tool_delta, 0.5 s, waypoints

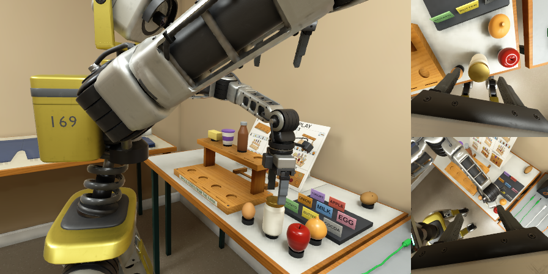R 157 -36 587, 3 87 50, 100 0 -6, 76. L 211 320 672, 0 100 0, 4 0 -100, 84. Base. Camera 462, 1 24 97, 100 -3 0

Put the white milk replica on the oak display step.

R500500500 L500498570500501500500 B500500500
